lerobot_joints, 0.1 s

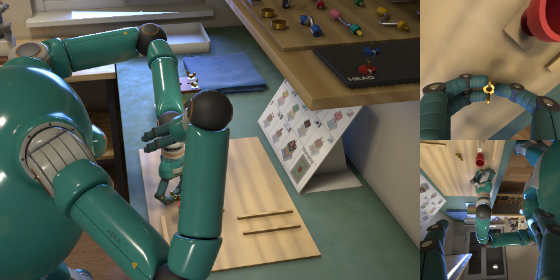R joints 41 66 39 128 131 -102 -105, 302 -243 332, 8 76 -64, -100 10 -1, 126, tips 0 -75 146, 12 74 147, -12 74 147. L joints 116 29 -99 111 -93 65 -51, 352 -36 7, -1 -1 -100, -92 -40 1, 6, tips 0 14 129, 12 -9 130, -12 -10 130. Torso joints 417. Base. Camera -23 -1096 877, 35 78 -52, 91 -42 0
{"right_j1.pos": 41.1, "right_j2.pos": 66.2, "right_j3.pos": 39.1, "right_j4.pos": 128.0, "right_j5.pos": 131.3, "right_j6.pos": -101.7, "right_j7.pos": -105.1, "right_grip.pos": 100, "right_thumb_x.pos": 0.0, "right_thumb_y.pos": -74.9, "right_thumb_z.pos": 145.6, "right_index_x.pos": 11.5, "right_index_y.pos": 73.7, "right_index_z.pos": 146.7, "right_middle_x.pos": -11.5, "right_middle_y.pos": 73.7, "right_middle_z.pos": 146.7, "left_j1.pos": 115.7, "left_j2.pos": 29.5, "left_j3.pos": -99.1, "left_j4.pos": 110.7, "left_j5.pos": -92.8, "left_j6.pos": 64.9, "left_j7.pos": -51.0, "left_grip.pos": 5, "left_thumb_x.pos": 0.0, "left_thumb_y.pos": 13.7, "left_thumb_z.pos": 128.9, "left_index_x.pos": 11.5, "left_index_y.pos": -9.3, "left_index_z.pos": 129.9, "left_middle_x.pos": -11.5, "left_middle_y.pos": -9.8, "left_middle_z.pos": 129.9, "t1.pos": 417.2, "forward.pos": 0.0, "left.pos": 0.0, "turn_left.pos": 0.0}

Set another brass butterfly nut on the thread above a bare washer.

{"right_j1.pos": 41.1, "right_j2.pos": 66.2, "right_j3.pos": 39.1, "right_j4.pos": 128.0, "right_j5.pos": 131.3, "right_j6.pos": -101.7, "right_j7.pos": -105.1, "right_grip.pos": 100, "right_thumb_x.pos": 0.0, "right_thumb_y.pos": -74.9, "right_thumb_z.pos": 145.6, "right_index_x.pos": 11.5, "right_index_y.pos": 73.6, "right_index_z.pos": 146.8, "right_middle_x.pos": -11.5, "right_middle_y.pos": 73.6, "right_middle_z.pos": 146.8, "left_j1.pos": 115.6, "left_j2.pos": 29.4, "left_j3.pos": -99.2, "left_j4.pos": 110.7, "left_j5.pos": -92.9, "left_j6.pos": 64.8, "left_j7.pos": -51.0, "left_grip.pos": 0, "left_thumb_x.pos": 0.0, "left_thumb_y.pos": 8.7, "left_thumb_z.pos": 126.7, "left_index_x.pos": 11.5, "left_index_y.pos": -5.9, "left_index_z.pos": 128.7, "left_middle_x.pos": -11.5, "left_middle_y.pos": -6.1, "left_middle_z.pos": 128.7, "t1.pos": 417.1, "forward.pos": 0.0, "left.pos": 0.0, "turn_left.pos": 0.0}
